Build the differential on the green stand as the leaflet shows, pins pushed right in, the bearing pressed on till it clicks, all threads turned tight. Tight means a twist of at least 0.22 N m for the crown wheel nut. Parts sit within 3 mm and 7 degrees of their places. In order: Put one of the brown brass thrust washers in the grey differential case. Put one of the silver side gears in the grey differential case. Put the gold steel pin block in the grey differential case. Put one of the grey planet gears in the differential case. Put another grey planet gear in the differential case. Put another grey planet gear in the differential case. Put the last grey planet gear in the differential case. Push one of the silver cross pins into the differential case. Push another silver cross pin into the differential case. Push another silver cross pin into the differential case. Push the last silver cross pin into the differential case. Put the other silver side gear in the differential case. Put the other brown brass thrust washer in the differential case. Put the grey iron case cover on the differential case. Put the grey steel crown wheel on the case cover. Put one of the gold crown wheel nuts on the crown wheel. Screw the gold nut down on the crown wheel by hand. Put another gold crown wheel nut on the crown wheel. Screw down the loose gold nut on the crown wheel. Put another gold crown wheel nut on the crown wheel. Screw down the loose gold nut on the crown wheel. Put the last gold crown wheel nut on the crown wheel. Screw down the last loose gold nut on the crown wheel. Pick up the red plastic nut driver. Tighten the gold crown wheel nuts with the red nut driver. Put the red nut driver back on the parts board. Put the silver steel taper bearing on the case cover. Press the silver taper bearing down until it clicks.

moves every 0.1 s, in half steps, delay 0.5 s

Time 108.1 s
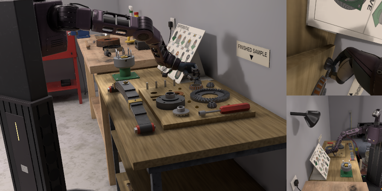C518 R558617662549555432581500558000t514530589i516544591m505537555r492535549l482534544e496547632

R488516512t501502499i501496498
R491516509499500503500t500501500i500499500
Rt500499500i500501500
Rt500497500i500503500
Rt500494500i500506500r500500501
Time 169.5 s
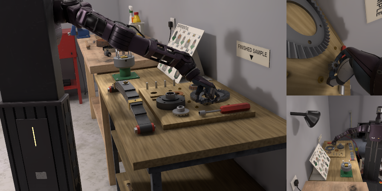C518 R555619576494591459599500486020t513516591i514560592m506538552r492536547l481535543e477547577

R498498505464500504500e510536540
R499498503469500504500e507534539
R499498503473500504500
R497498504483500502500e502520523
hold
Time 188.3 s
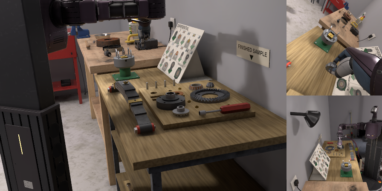C518 R491574693500599489485511598001t513530604i514550605m505538552r491535548l482534543e508524610

R443518594508494498500
R449526584508494498500
R458530569506496499500
R472524547504498500500
R483516526504498500500
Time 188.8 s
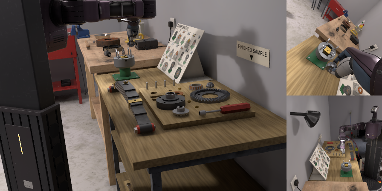C518 R475575719500600495480505598001t513530604i514550605m505538552r491535548l482534543e497526634

R494506510
Rt503515494i502485494r500501499l500501499
hold
hold
hold
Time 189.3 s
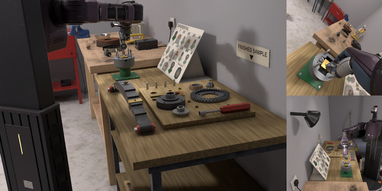C518 R466581734500600499477501597001t513530604i514550605m505538552r491535548l482534543e486531647

hold
R500498496
hold
hold
hold
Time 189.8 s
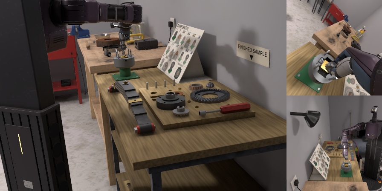C518 R466582735500600500476500597001t514530603i513550604m505538552r491535547l482535542e485532648

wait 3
R497516499
R500534500
R500546500499502498500
R500542500e493516503
R499536498
R496524497
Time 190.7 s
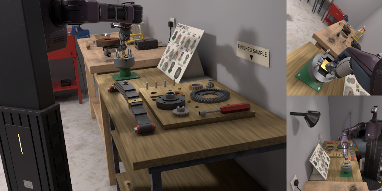C518 R466582735500600500476500597001t514530603i513550604m505538552r491535547l482535542e485532647

R496516497
R496512497t501511496i502488496
R498508496t500504499i500496499
Rt500499500i500501500
Rt500497500i500503500
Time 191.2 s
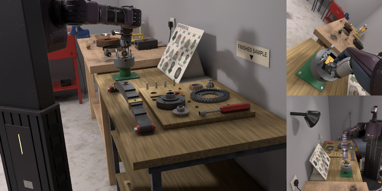C518 R467592735500600500477500597001t514530603i513550604m505538552r491535547l482535542e484537648

Rt501496500i500504500
hold
hold
hold
Ri500502500
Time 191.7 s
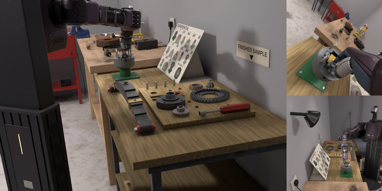C518 R467595735500600500477500597004t513528604i513551605m505538552r491535547l482535542e483538648

Rt500502499
Ri499501500
Rt499500500m500499503r500499502l500499501
Rt499498501m500499505r500499505l500498504
R497496499
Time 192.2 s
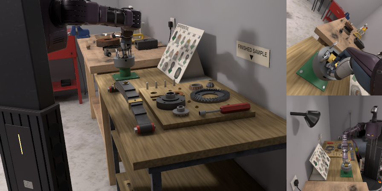C518 R467595734500600500477500597010t514523604i513554605m505538552r491535547l482535542e483538648

R497486499i500501500
R498476501t499499500m500501503r500500503l500500502
R498464501t499499500m500501503r500499503l500500502
R496458502
R495458503t500499500m500500502r500500502
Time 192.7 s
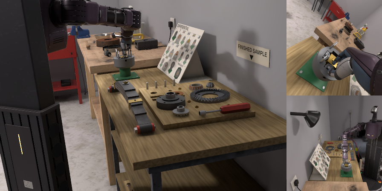C518 R467595734500600500477500597010t514524604i512556605m505537556r492534550l482534545e483538648

R496466502l501500501
R498480501l501500501
Rm500500501
R497498499l500500501
Rm500500501
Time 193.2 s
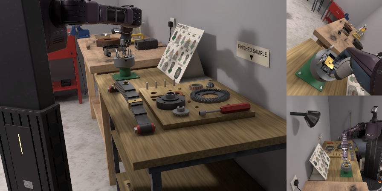C518 R467588735500600500477500597012t513522604i513557605m506538559r492534554l481533548e484535648

hold
Rm500500501
hold
Rm500499501
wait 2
Rt500499500i500502501
Rt500492501i500510502
Rt500481502i500521502
Rt500473500i500527499
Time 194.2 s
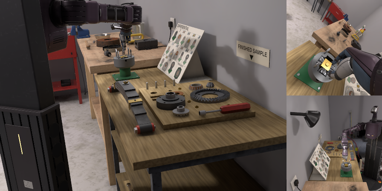C518 R467584735500600500477500597013t513522604i513557605m506536562r492534555l482533550e485533648

Rt500475498i500522497
Rt500484497
Rt500492498
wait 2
R508488489500502500500t500508500i500492500
R520474477500504500500t500511497i500488496
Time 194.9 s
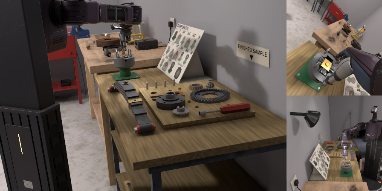C518 R467584735500600500477500597057t513493604i512587604m506536562r492534555l482533550e485533648

R536460456500508500500t500512494i500488493e545472456
R548456437500512500500t500513487i500489487e557466439
R550466418500514500500t500509495i500497499
R545478405500514500500t500508499i501494499m500500498r500500499l501500499
R541488396500514500500t500502496i501498496m499500500r500500501l501500501
R540496394498514501500t500501499i501496497r500499500l501500500
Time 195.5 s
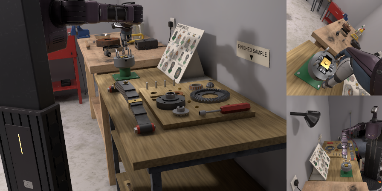C518 R470581732500600500479500598046t513499603i512578603m506536562r492534555l482533550e490530643

R541500396498514501500t500505499i500495498m500500498r500500498l500500499
R544500397498516501500t499499498i499501498m500500501r500499500l500499500
R551498398500518500500t500502498i500499499m501500500r500501500l500499500
R558498403500518500500t500496497i500503497m500500502r500500501l500500501
R566500411498518501500t500498498i500502499e508488401
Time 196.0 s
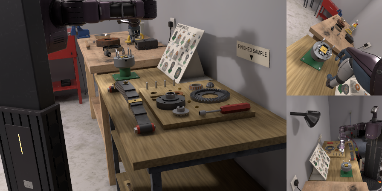C518 R483574710501600500491500600029t513510594i513568594m505536562r492534555l482533550e505526620

R571500417498520501500t500498499
R581500428498520501500
R590500439500520500500
R596500451499520498500
R601500456499520498500
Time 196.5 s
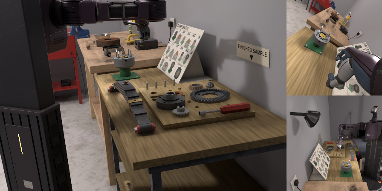C518 R495574686500600501505499600028t513511592i513567592m505536562r492534555l482532550e510525598

R603498461500518500500
R605498465500516500500
R604498468499516498500
R605500469499516498500
R605500469499516498500
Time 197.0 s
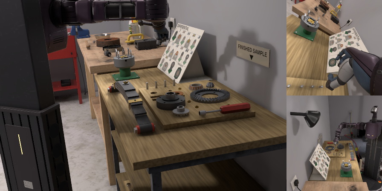C518 R520575667500600500524500597031t513509591i513569591m505536563r492534555l482533550e509524578

R603498470499514498500
R598498473499514498500e506502539
R590498475500512500500e506498550
R568498481499510498500e505500547
R543498488499508498500
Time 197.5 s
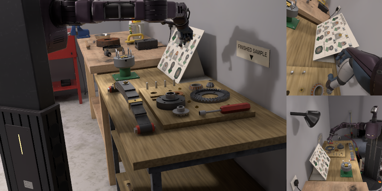C518 R547575658500600500538500592031t513509591i513569591m505536563r492534555l482533550e509524579

R519500493
R504498498
hold
hold
hold
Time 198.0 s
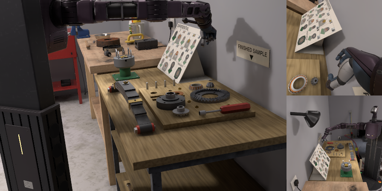C518 R569574652499600500547500588031t513509591i513569591m505536563r492534555l482533550e510524588

hold
R496498502
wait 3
B497497503
B487490510
B475480519
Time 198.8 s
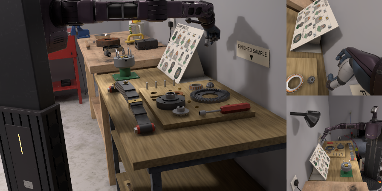C518 R572575652500600500549500587031t513509591i513569591m505536563r492534555l482533550e510525590

B466473526
B467472525
B475479519
B488490509
hold
hold
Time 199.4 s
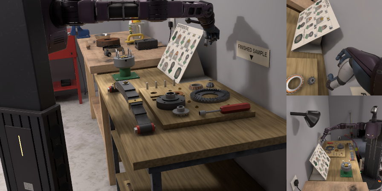C518 R571575652500600499546501589031t513509591i513569591m505536563r492534555l482533550e511525587

hold
hold
hold
hold
hold
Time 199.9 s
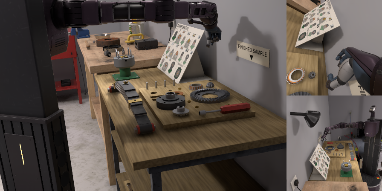C518 R571575648500600500541500591031t513509591i513569591m505536563r492534555l482533550e515525581

hold
hold
hold
R497502499
R496512500e501516502
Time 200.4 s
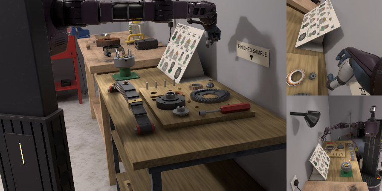C518 R571575648500600500541500591031t513509591i513569591m505536563r492534555l482533550e515525581

R496528500e501532502
R497542499e501544502
R497552499e502548504
R497556499e499552503
R496548500e502548504
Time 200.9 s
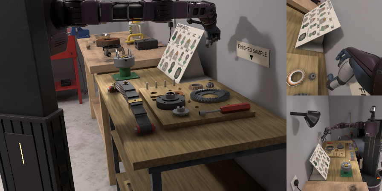C518 R571575648500600500541500591031t513509591i513569591m505536563r492534555l482533550e515526581

R496542500e501546502
R496540500e501546502
R497540499e501544502
R497540499e502544504
R497538499e501546502
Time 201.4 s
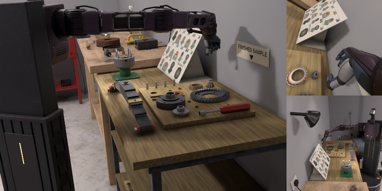C518 R571588648500600500541501591031t513509591i513569591m505536563r492534555l482533550e515538581

R497528499e500540500
R497512499
hold
hold
hold
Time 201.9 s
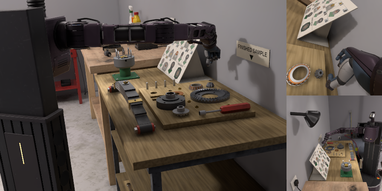C518 R571599648500600500541501591031t513509591i513569591m505536563r492534555l482533550e515549581

hold
R497512499
R496524500
R496536500
R496540502
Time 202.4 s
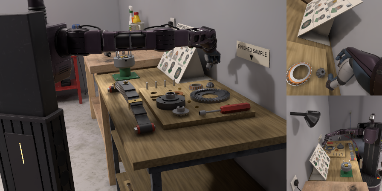C518 R571601648500600500541500591031t513509591i513569591m505536563r492534555l482533550e515552581

R496536502
R497526499
R497512499
hold
hold
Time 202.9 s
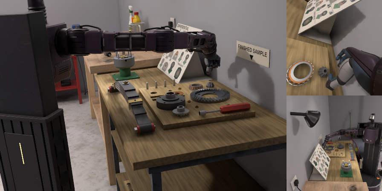C518 R571607648500600499541501591031t513509591i513569591m505536563r492534555l482533550e514553582

hold
hold
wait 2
R497508499502508499500
R496516497502516499500
R498524496502524499500
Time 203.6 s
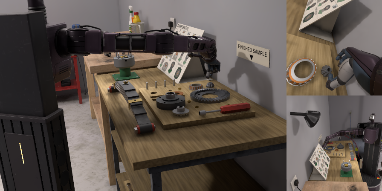C518 R571612648500600500541500591031t513509591i513569591m505536563r492534555l482533550e514556583

R498526496500526500500
R496526497500522500500
R496524497500512500500
R497522499
R497522499
R497520499
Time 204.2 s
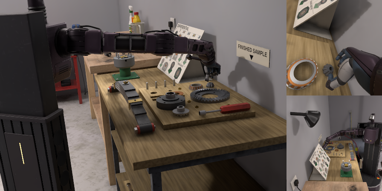C518 R571616648500600501554499584031t513509591i513569591m505536563r492534555l482533550e514557581

R497518499
R497514499
Rt500503500i500495500
R497512499498500501500t500504500
Ri501495500
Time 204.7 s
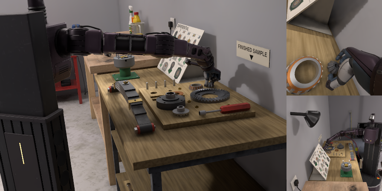C518 R571622648500600501559499581031t513509591i513569591m505536561r492534555l482533550e514559582

Rt501505500i501495500
Ri501495500
Rt500500499i500495500
Rt500498499i500495500
Rt500499500i500499500
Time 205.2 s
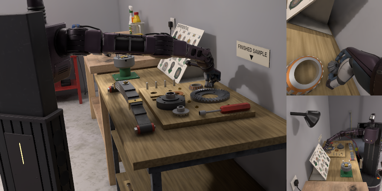C518 R571623648501600501559499581025t513513591i513564592m505536559r492534555l482533550e514559583

Rt500504499i501496498m500500502r500500499l500500499
Rm500500501r500500498l500500498
Rt500505499m500501500
Ri500495499m500500499r500500498l500500498
Rt500504499r500501498
Rt500504499i501493498m500500499l501501498
hold
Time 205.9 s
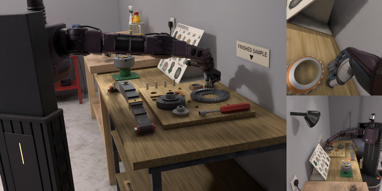C518 R571623648501600501559499581021t513515590i514559591m505537559r492534554l482533549e514559583

Rt500505498i501491497m500500499r500500498
Rt500506498i501491497m500500499l500501498
hold
Rt500508498i502489497m500500498r500501498
hold
hold
R496508500t500509498i502488496m500500499r500501498l500500499
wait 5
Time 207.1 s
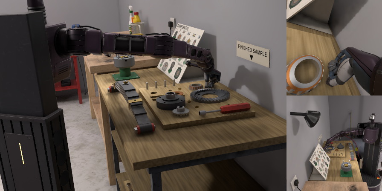C518 R571623647500600501559499581021t514516591i514560592m505538554r492536549l482535544e514559583

hold
hold
hold
hold
hold
R497506499
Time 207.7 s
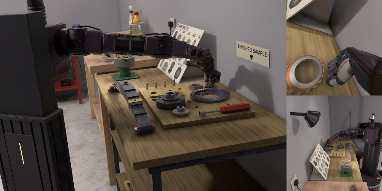C518 R571623647500600501559499581021t514516591i515560592m505538553r492536547l482535543e514559583

R500504496500504500500
R504500489500510500500
R509500478498518501500
R514500469498526501500
R517500465500532500500
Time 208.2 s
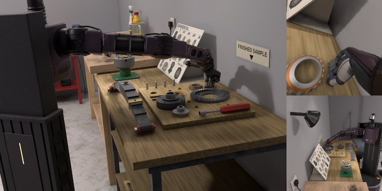C518 R571623647500600501559499581021t514516591i515560592m505538553r492536547l482535543e514559583

R515500466503532501500
R510500475509522509500
R506500484519512516500
R501500493526506521500
R500502496528502522500
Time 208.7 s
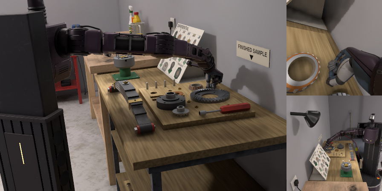C518 R574623643500600501570499571021t514516591i515560592m505538553r492536547l482535543e514558580

R498502496531500523500
R496500497530500521500
R497500499524498517500
R496496500516498510500
R495490503498500496500
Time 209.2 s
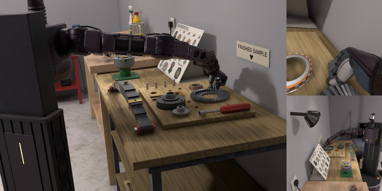C518 R576623639489598515580500560021t514516591i515560592m505538553r492536547l482535543e514559577

R493484503481500484500
R492482506473500480500t500507497i501490496m500500499l500501499e507462492
R492486506471500476500e509464500
R494490505471500476500t501508497i501489496
R493492503469500477500t501509497
